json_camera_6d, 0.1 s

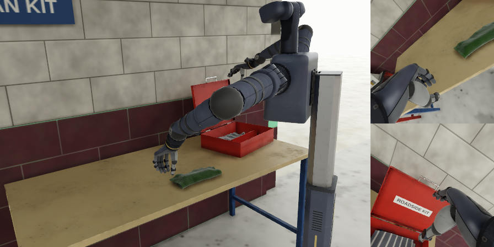R 340 -301 2029, -31 84 44, -60 -53 60, 96, tips 15 -12 123, 21 106 124, 4 106 126, -13 107 122, -28 104 102. L -65 195 1244, 5 97 25, 60 17 -78, 24, tips 15 -27 124, 21 -66 125, 4 -66 125, -12 -67 121, -28 -69 109. Base. Camera 697, -4 -97 -25
{"right": {"position": [0.340, -0.301, 2.029], "rotation": [-0.735, 0.078, -0.674, -0.603, -0.531, 0.595], "gripper": 0.096, "thumb": [0.015, -0.012, 0.123], "index": [0.021, 0.106, 0.124], "middle": [0.004, 0.106, 0.126], "ring": [-0.013, 0.107, 0.122], "little": [-0.028, 0.104, 0.102]}, "left": {"position": [-0.065, 0.195, 1.244], "rotation": [0.799, -0.184, 0.572, 0.599, 0.170, -0.782], "gripper": 0.024, "thumb": [0.015, -0.027, 0.124], "index": [0.021, -0.066, 0.125], "middle": [0.004, -0.066, 0.125], "ring": [-0.012, -0.067, 0.121], "little": [-0.028, -0.069, 0.109]}, "base": [0.000, 0.000, 0.000]}

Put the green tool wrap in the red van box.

{"right": {"position": [0.361, -0.269, 2.030], "rotation": [-0.748, -0.003, -0.663, -0.582, -0.476, 0.659], "gripper": 0.096, "thumb": [0.015, -0.012, 0.123], "index": [0.021, 0.106, 0.124], "middle": [0.004, 0.106, 0.126], "ring": [-0.013, 0.107, 0.121], "little": [-0.028, 0.104, 0.102]}, "left": {"position": [-0.065, 0.196, 1.244], "rotation": [0.799, -0.184, 0.573, 0.600, 0.170, -0.782], "gripper": 0.024, "thumb": [0.015, -0.027, 0.124], "index": [0.021, -0.067, 0.125], "middle": [0.004, -0.066, 0.125], "ring": [-0.012, -0.067, 0.121], "little": [-0.028, -0.069, 0.109]}, "base": [0.000, 0.000, 0.000]}
